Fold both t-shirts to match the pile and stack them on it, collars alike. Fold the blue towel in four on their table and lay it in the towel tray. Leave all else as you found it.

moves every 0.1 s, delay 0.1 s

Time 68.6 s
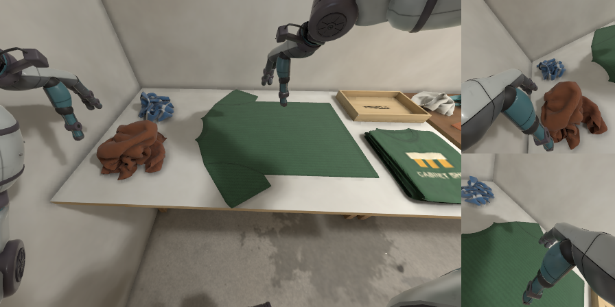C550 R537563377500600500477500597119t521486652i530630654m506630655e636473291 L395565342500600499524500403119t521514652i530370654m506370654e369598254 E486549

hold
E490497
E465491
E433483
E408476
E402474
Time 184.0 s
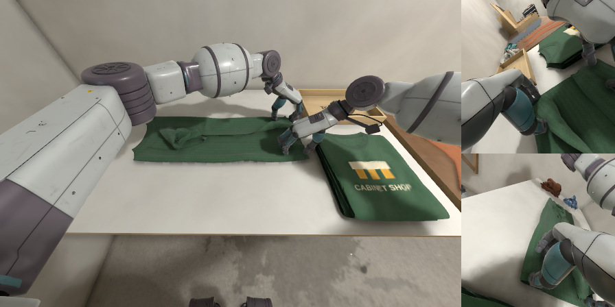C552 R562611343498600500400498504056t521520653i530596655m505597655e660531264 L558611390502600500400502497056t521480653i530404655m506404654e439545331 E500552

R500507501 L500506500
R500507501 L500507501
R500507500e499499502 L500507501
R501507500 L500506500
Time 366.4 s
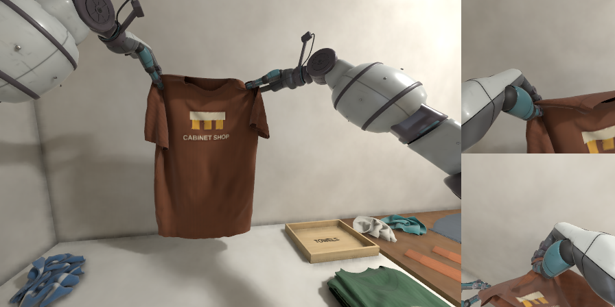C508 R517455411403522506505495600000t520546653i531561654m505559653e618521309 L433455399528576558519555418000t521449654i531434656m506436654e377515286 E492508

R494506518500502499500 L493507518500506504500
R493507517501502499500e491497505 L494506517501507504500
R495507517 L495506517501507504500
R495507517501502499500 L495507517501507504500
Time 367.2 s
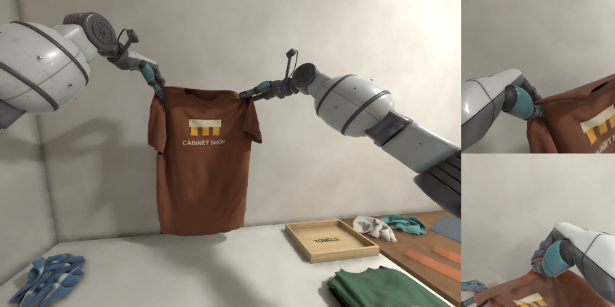C508 R513462426404525511509494599000t520546653i531561654m505559653e609521315 L428461413530580552497556417000t521449654i531434656m506437654e383516291 E492508

R497509518 L497508518
R497511519 L497511519501502501500
R497513520 L497513520
R498514520 L496514519
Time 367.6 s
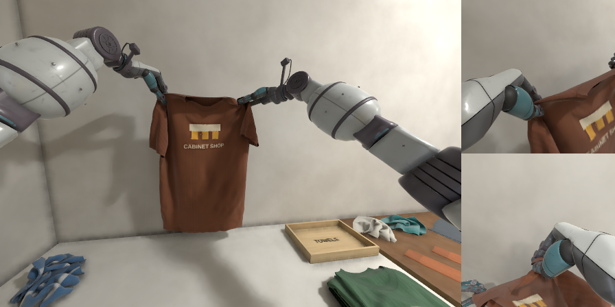C508 R511466434404525512510493599000t520546653i531561654m505559653e603523318 L427466421530580552492556418000t521449654i531434656m506437654e386517294 E492508

R497515518 L498514518
R498514517e491504504 L498514517
R498514516 L498514516
R498513514 L498514514
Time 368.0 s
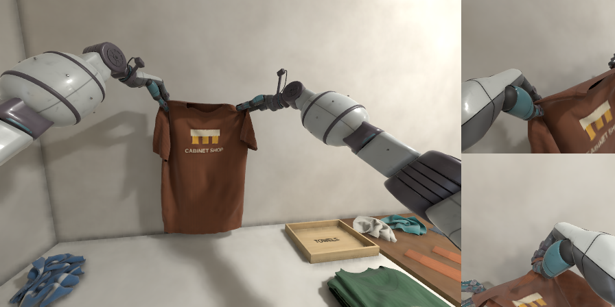C508 R510472440404525512510493599000t520546653i531561654m505559653e600525320 L426471428530580552492556418000t521449654i531434656m506437654e389518296 E492508

R498511511 L498511512
R499509509 L498509509
R499506506 L499505505
R500503503 L499503502
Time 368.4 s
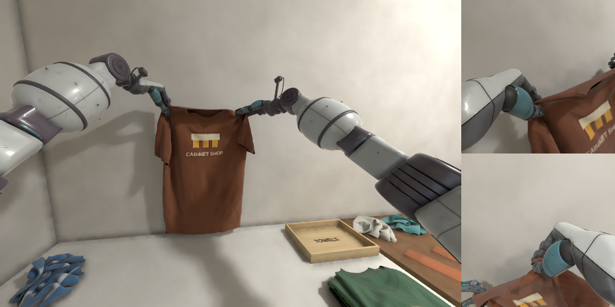C508 R510477445404525512510493599000t520546653i531561654m505559653e596526322 L426476432530580552492556418000t521449654i531434656m506437654e391520298 E492508

L499500501
R501499500
hold
hold
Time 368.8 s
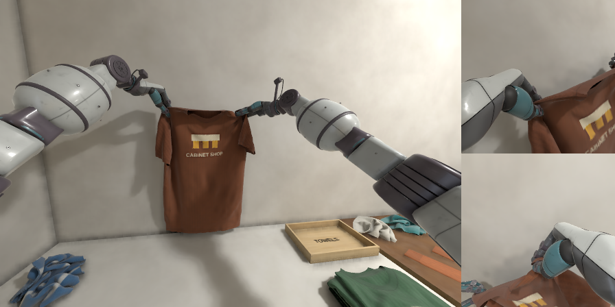C508 R510477446404525512511493599000t520546653i531561654m505559653e596527322 L425476433530580552492556418000t521449654i531434656m506437654e392521298 E492508

E500501
E507513
E520535
E531555
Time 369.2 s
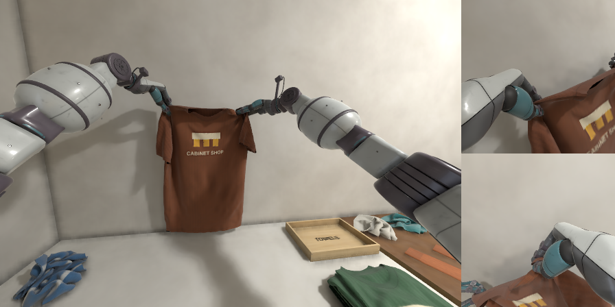C511 R515475445404525514513493599000t520546653i531561654m505559653e598525320 L430475435531580551490556418000t521449654i531434656m506437654e393519301 E493510

E533557
E523540
hold
hold
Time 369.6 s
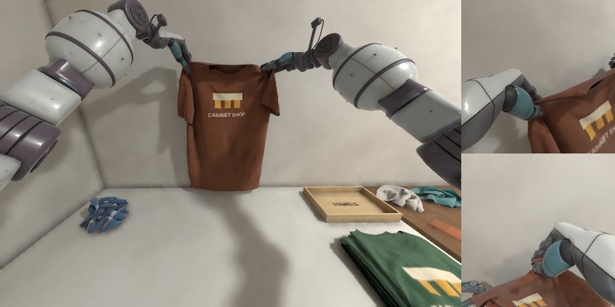C522 R540470443406525525524493597000t520546653i531561654m505559653e608520309 L454470442537580547481556420000t521449654i531434656m506437654e403514313 E500521

hold
hold
hold
hold
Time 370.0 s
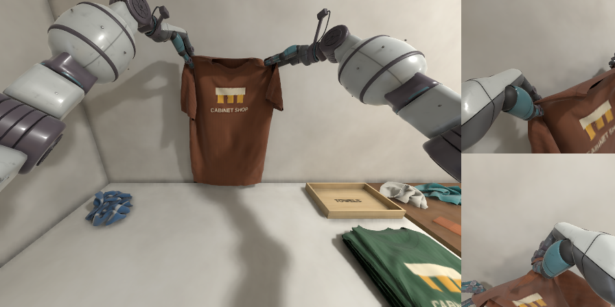C522 R541470443407525525524493597000t520546653i531561654m505559653e608520308 L455470442537580547481556420000t521449654i531434656m506437654e403514313 E500522

hold
hold
hold
hold
hold
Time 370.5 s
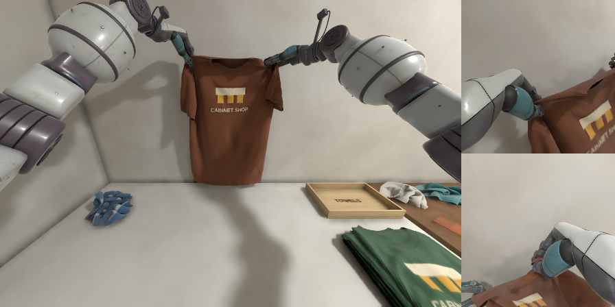C522 R541470443407525525524493597000t520546653i531561654m505559653e608520308 L455470442537580547481556420000t521449654i531434656m506437654e403514313 E500522

hold
hold
hold
hold
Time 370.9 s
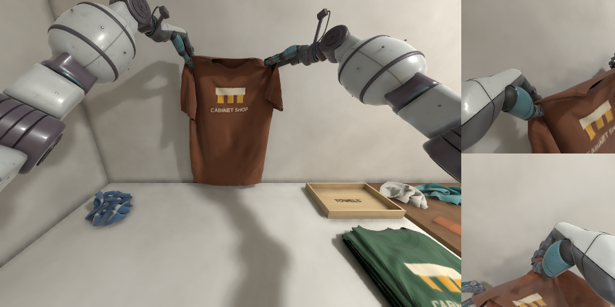C522 R541470443407525525524493597000t520546653i531561654m505559653e608520308 L455470442537580547481556420000t521449654i531434656m506437654e403514313 E500522

hold
hold
hold
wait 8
R500501499 L500501498
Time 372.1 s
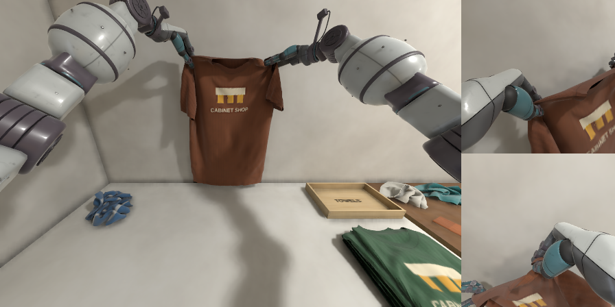C522 R541470443407525525524493597000t520546653i531561654m505559653e608520308 L455470442537580547481556420000t521449654i531434656m506437654e403514313 E500522

R500503497 L500503497
R500507495 L500507495
R501510493 L500510493e487508497
R500513490 L500513490
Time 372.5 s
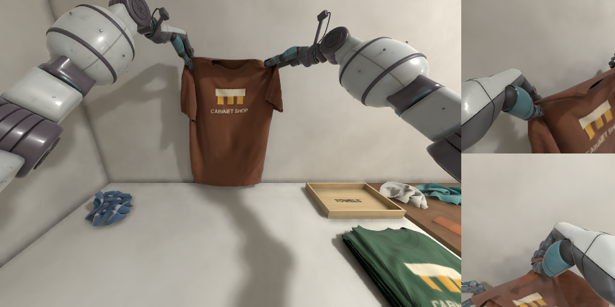C522 R541472441407525525524493597000t520546653i531561654m505559653e611522307 L456472440537580547481556420000t521449654i531434656m506437654e400517312 E500522

R501516487 L499515487
R500518483e524512487 L500518483
R501520479 L500520479
R501521475 L500520475
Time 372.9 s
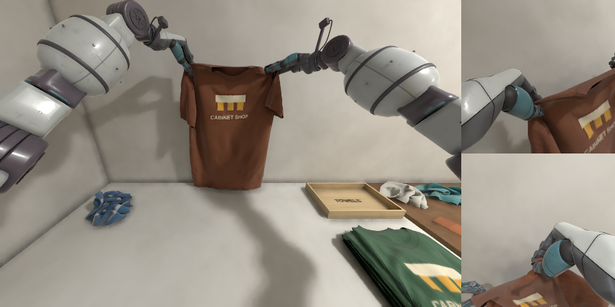C522 R541480434407525526525493597000t520546653i531561654m505559653e621528302 L456480434536580548481557420000t521449654i531434656m506437654e390525309 E500522

R501521472 L500521472
R501519471 L499520471
R501519470e527510478 L499519471
R501520471e525507479 L499520471498501499500e476517485
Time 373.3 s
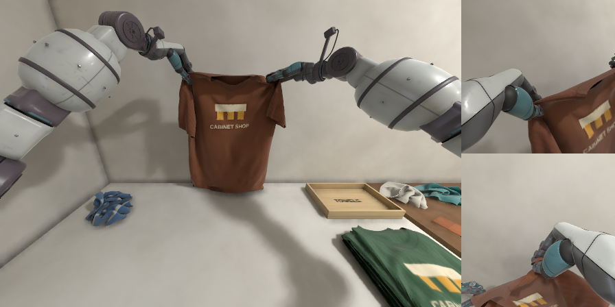C522 R541487424407525526525493597000t520546653i531561654m505559653e629532296 L456487424536580548481557420000t521449654i531434656m506437654e382532306 E500522

R500521472 L500522472e477514485
R500521473500499499500 L500521473498501499500
R500524473 L499524474498501499500
R501524474499499499500 L499524475498501498500
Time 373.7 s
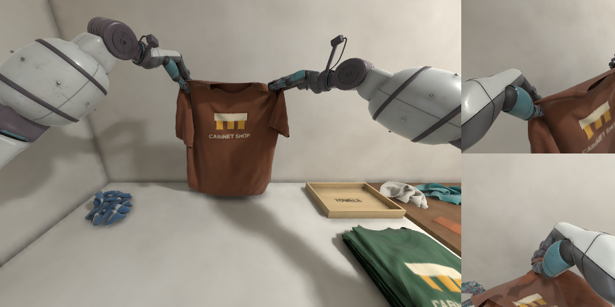C522 R541497411407526526525493597000t520546653i531561654m505559653e641536285 L456496411538580547482556419000t521449654i531434656m506437654e371540298 E500522

R501524475499499499500 L499525475498501498500
R501525476500499498500 L500525475497501499500
R500524476500499498500e515506481 L499525475497501499500
R500525476e514506481 L499525476498501498500
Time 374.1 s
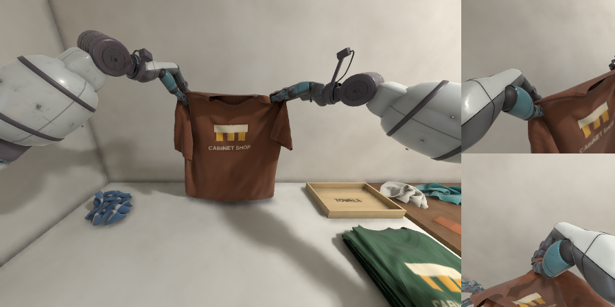C522 R541507401407527525524492597000t520546653i531561654m505559653e648540276 L456506400540580545482554418000t521449654i531434656m506437654e363546291 E500522

R501525476499499499500e515507479 L499526476498501498500
R501526476e514507479 L499526477
R501527476500499498500 L500527477497501499500
R501525477 L500525477497501498500
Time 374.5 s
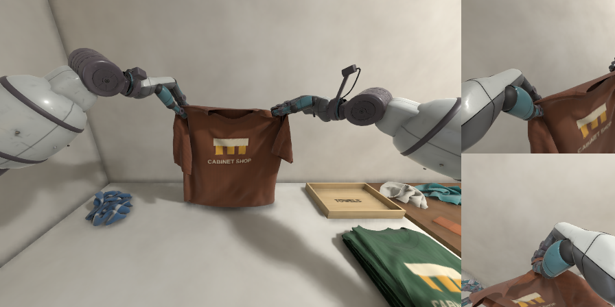C522 R541518391407528525524492597000t520546653i531561654m505559653e654544268 L456518390542580543483553417000t521449654i531434656m506437654e356553284 E500522

R500526477499499498500 L499527477497501498500
R500525477 L499526477498501498500
R500526477500499498500 L499526477498501498500
R500526477500499498500 L499526477497501497500e485507478
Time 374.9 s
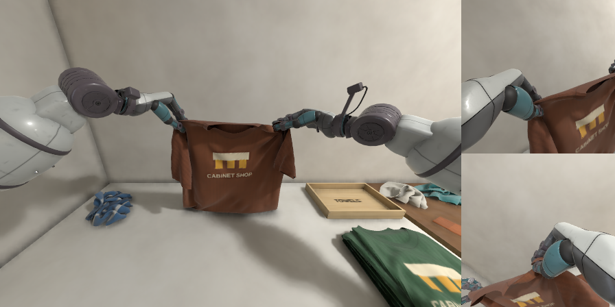C522 R541529381408531524523492597000t520546653i531561654m505559653e659547260 L456529381544580541484552416000t521449654i531434656m506437654e350558275 E500522

R501526477500499498500e510503480 L500526477497501497500e485506477
R501527478499499498500 L499527478497501498500e486506477
R500526478499499498500 L499526478497501498500
R500526479 L499526479497501498500
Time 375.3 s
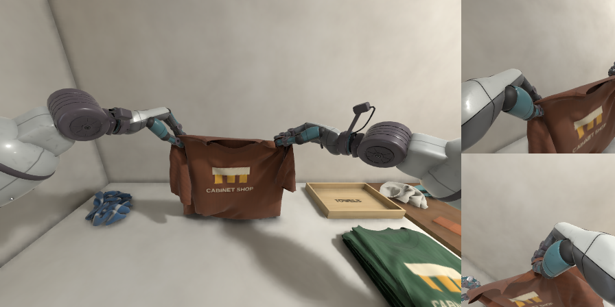C522 R541540372409533523522492597000t520546653i531561654m505559653e662549252 L456539371547580537485549414000t521449654i531434656m506437654e344561266 E500522

R500524480500500498500 L500524481498501498500
R501521483500500498500 L499521484498501498500
R500518486 L500518486498501498500
R500515489500499499500 L499515489498500499500
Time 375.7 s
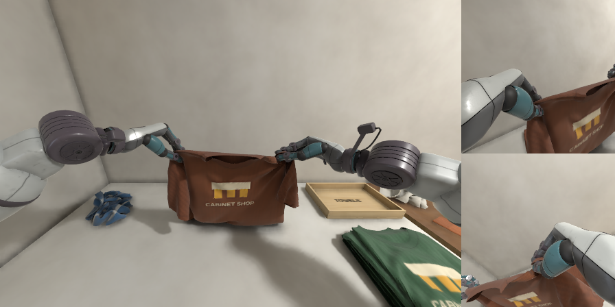C522 R541549365409535524522492597000t520546653i531561654m505559653e665551246 L456548364550579535486547413000t521449654i531434656m506437654e340563258 E500522

R500511491500499499500 L500512491498500499500
R500508494 L499508494
R501505497 L499504497
L499501499
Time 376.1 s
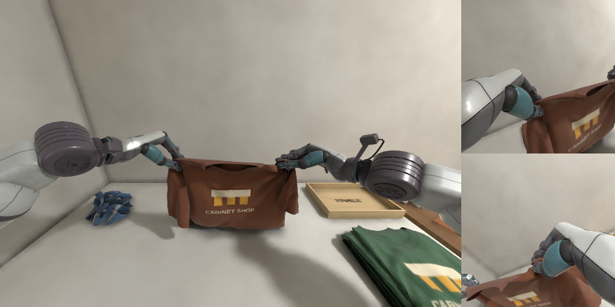C522 R541552362409535523521491597000t520546653i531561654m505559653e665551243 L456552361551579534486546412000t521449654i531434656m506437654e339563255 E500522

hold
L500500500
L500500500
hold
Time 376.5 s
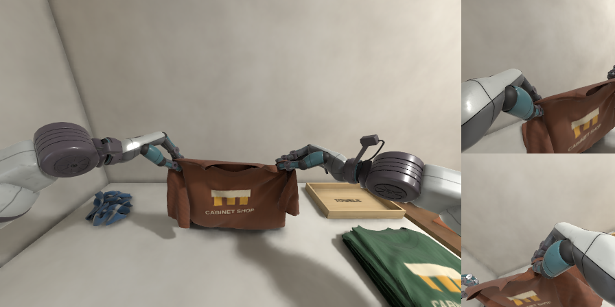C522 R541552362409535523521491597000t520546653i531561654m505559653e665551243 L456552361551579534486546412000t521449654i531434656m506437654e339563255 E500522

B492500500
B477500500
B461500499
B450499499
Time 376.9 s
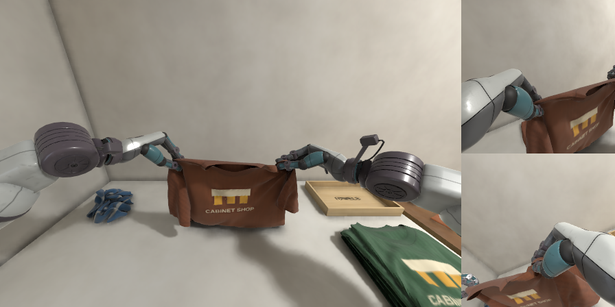C523 R541553362409535522521492597000t520546653i531561654m505559653e665551241 L456553361551580533486545412000t521449654i531434656m506436654e339563253 E500522

B445499499
B448499500
R500502502 B460500500
B476500500
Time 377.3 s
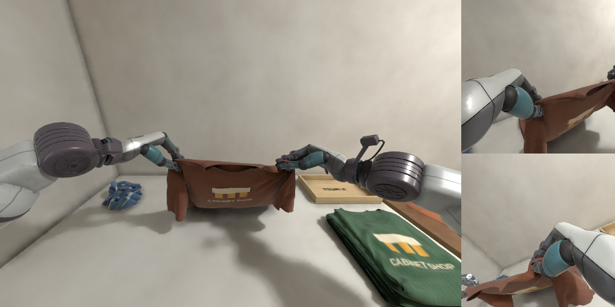C522 R541552362409535523521491597000t520546653i531561654m505559653e665552247 L456552361551579534486546413000t521449654i531434656m506437654e339564258 E500522

hold
hold
hold
hold
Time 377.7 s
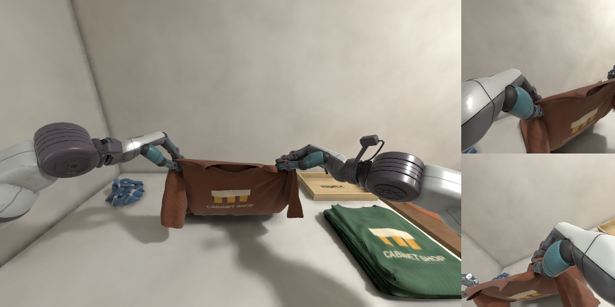C522 R541553362409535523521492597000t520546653i531561654m505559653e665551243 L456552361551580534486546412000t521449654i531434656m506436654e339563254 E500522

hold
hold
hold
hold
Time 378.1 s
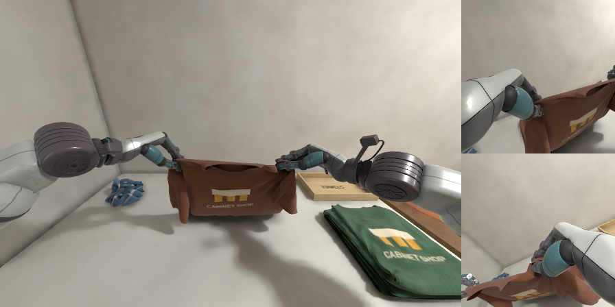C522 R541552362409535523521491597000t520546653i531561654m505559653e665552244 L456552361551579534486546412000t521449654i531434656m506437654e339563255 E500522

hold
hold
E500501
E500513
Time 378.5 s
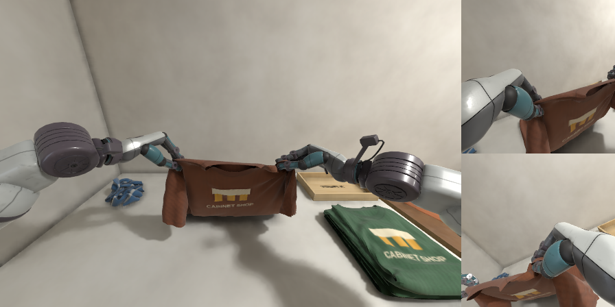C522 R541552362409535523521491597000t520546653i531561654m505559653e665551243 L456552361551579534486546412000t521449654i531434656m506436654e339563255 E500522

E500538
E500566
L500500500 E500584
E500580
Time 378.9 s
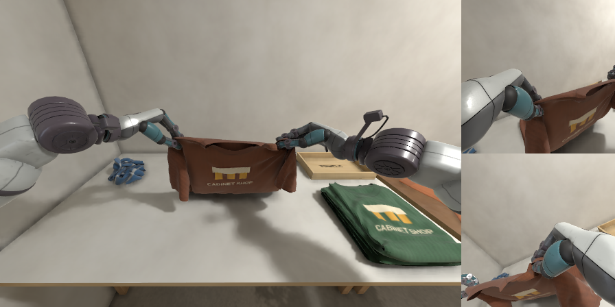C534 R541547364409535523521491597000t520546653i531561654m505559653e665546245 L456547363551579534486546412000t521449654i531434656m506436654e339558257 E500534

E500556
hold
hold
hold
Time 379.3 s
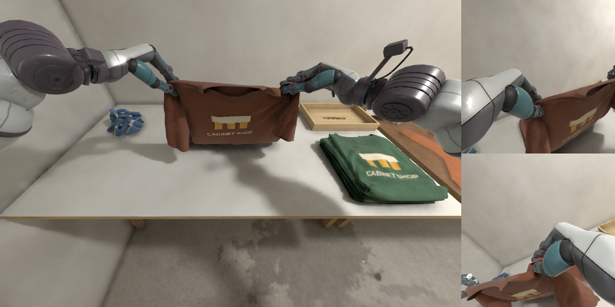C545 R541542366409535523521491597000t520546653i531561654m505559653e665542248 L456542366551579534486546412000t521449654i531434656m506436654e339553260 E500545

hold
hold
hold
hold
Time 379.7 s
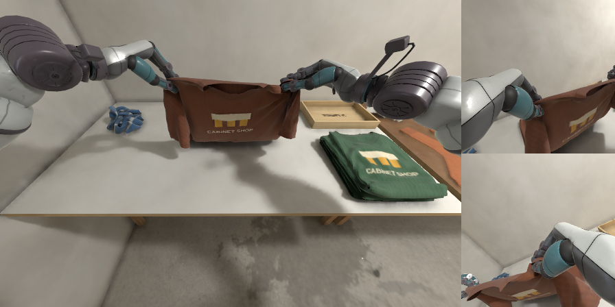C545 R541542366409535523521491597000t520546653i531561654m505559653e665541248 L456542366551579534486546412000t521449654i531434656m506436654e339553260 E500545

hold
hold
hold
hold
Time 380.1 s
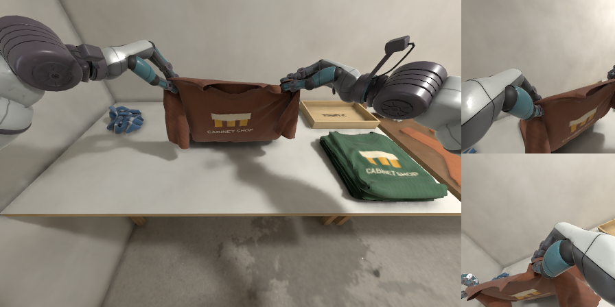C545 R541542366409535523521491597000t520546653i531561654m505559653e665541248 L456542366551579534486546412000t521449654i531434656m506436654e339553260 E500545

hold
hold
hold
hold
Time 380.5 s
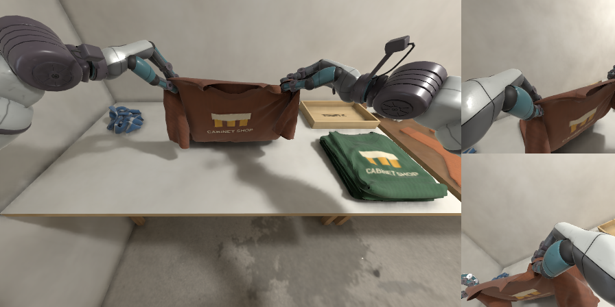C545 R541542366409535523521491597000t520546653i531561654m505559653e665541248 L456542366551579534486546412000t521449654i531434656m506436654e339553260 E500545

hold
hold
hold
hold
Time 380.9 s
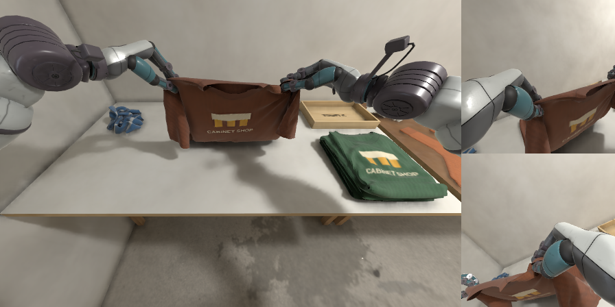C545 R541542366409535523521491597000t520546653i531561654m505559653e665541248 L456542366551579534486546412000t521449654i531434656m506436654e339553260 E500545

hold
hold
hold
hold
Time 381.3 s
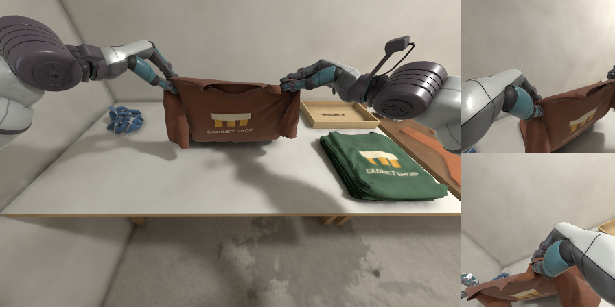C545 R541542366409535523521491597000t520546653i531561654m505559653e665541248 L456542366551579534486546412000t521449654i531434656m506436654e339553260 E500545

hold
hold
hold
hold
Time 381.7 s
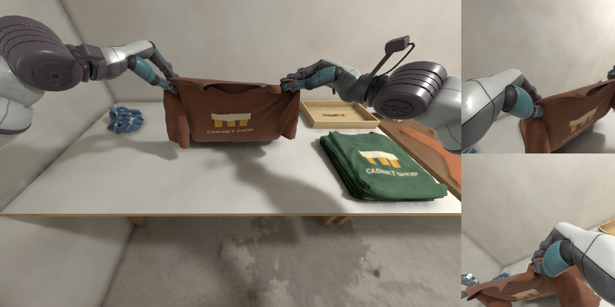C545 R541542366409535523521491597000t520546653i531561654m505559653e665541248 L456542366551579534486546412000t521449654i531434656m506436654e339553260 E500545

hold
hold
hold
hold
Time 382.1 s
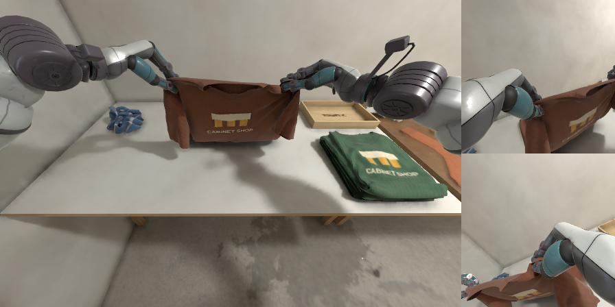C545 R541542366409535523521491597000t520546653i531561654m505559653e665541248 L456542366551579534486546412000t521449654i531434656m506436654e339553260 E500545

hold
hold
hold
hold
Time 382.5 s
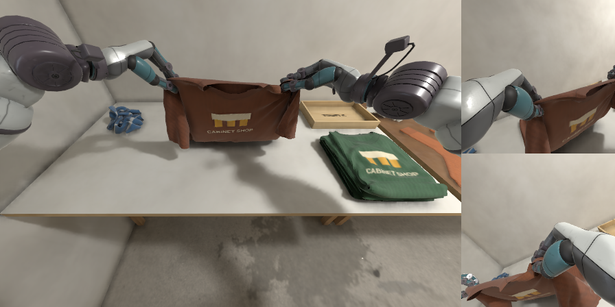C545 R541542366409535523521491597000t520546653i531561654m505559653e665541248 L456542366551579534486546412000t521449654i531434656m506437654e339553260 E500545

hold
hold
hold
hold
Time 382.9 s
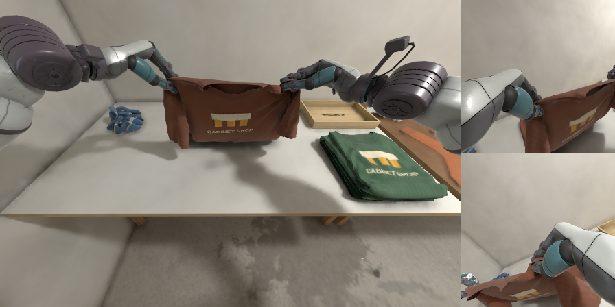C545 R541542366409535523521491597000t520546653i531561654m505559653e665541248 L456542366551579534486546412000t521449654i531434656m506436654e339553260 E500545

hold
hold
hold
hold
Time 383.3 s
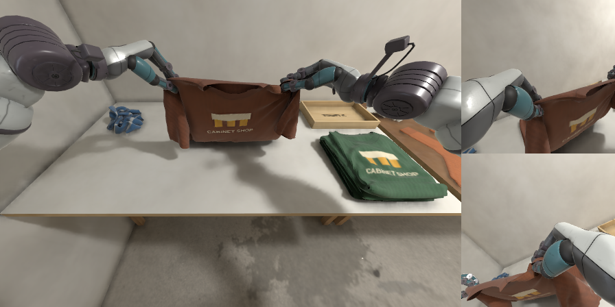C545 R541542366409535523521491597000t520546653i531561654m505559653e665541248 L456542366551579534486546412000t521449654i531434656m506436654e339553260 E500545

hold
hold
hold
hold
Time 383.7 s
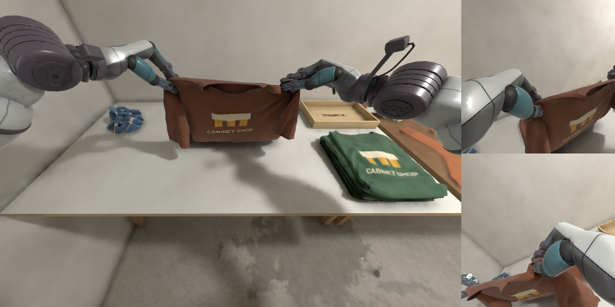C545 R541542366409535523521491597000t520546653i531561654m505559653e665541248 L456542366551579534486546412000t521449654i531434656m506436654e339553260 E500545

Le502505501
Le504515503
R500500500 Le508523506
Le510527507
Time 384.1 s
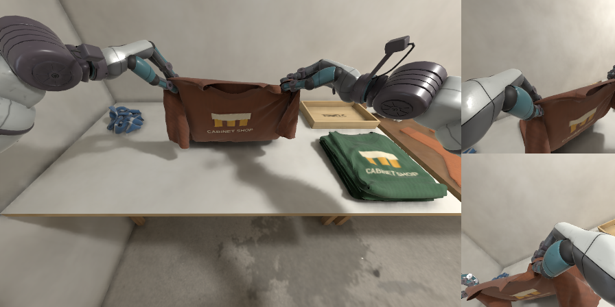C545 R541542366409535523521491597000t520546653i531561654m505559653e665541248 L456542366551579534486546412000t521449654i531434656m506436654e340556260 E500545

Le512528507
Le514529508
Le516531509
L500500500e518532510
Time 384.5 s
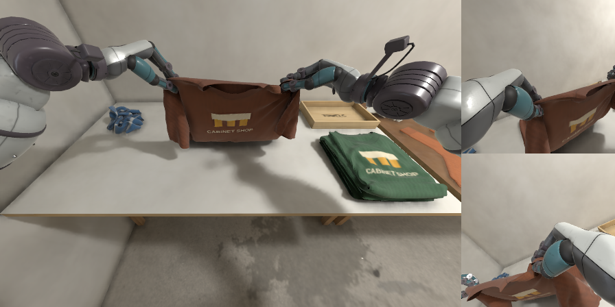C545 R541542367409535523521491597000t520546653i531561654m505559653e665541248 L456542366551579533486546412000t521449654i531434656m506436654e346571264 E500545

Le519532510
Le522532511
Le525533512
Le522528510
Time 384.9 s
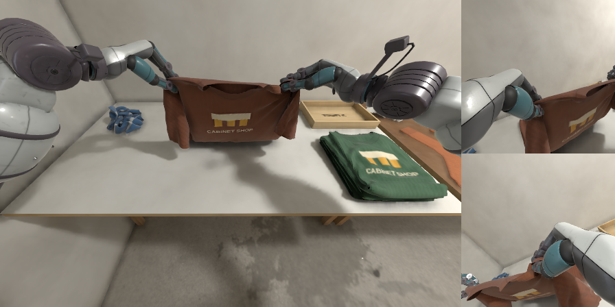C545 R541542367409535523521491597000t520546653i531561654m505559653e665541248 L456542366551579533486546412000t521449654i531434656m506436654e355584268 E500545

hold
hold
hold
hold
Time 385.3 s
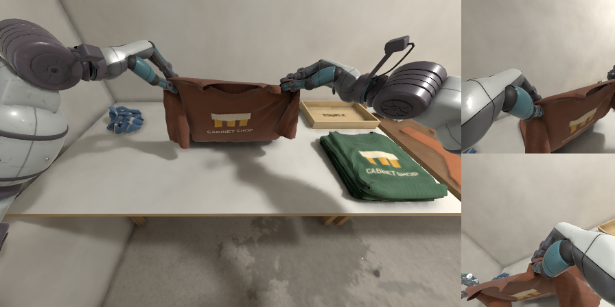C545 R541542366409535523521491597000t520546653i531561654m505559653e665541248 L456542366551579533486546412000t521449654i531434656m506436654e358588270 E500545

hold
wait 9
R500501500 L499501500
R500503500 L499503500
R500507500 L499507500
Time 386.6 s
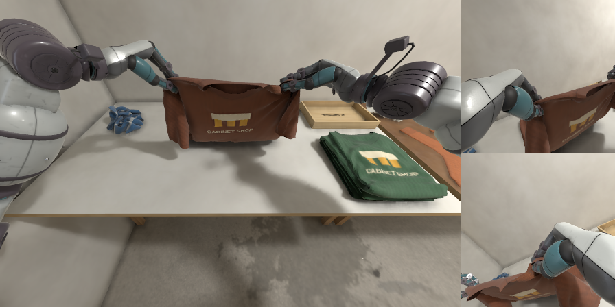C545 R541543367409535523521491597000t520546653i531561654m505559653e665542248 L456542366551580533486546412000t521449654i531434656m506436654e358588269 E500545

R501510500500500499500 L500510500499500499500
R501514500 L500514500
R501517499500500499500 L500517500498501499500
R500522499500499498500 L499521499
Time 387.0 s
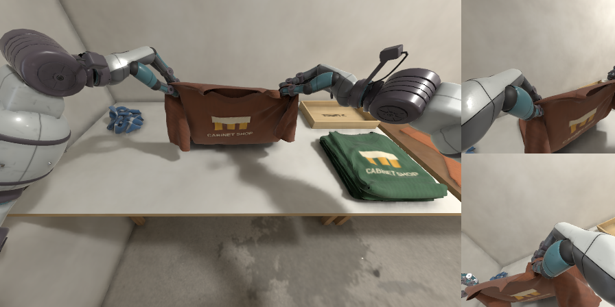C545 R541547367410536523521491597000t520546653i531561654m505559653e665543247 L456547366551580533486545412000t521449654i531434656m506436654e358591266 E500545

R500524499 L499524498498501499500
R500526499499499498500 L499526498498501499500
R501527498 L499527498497501499500
R501527496499499498500 L499527497497501498500
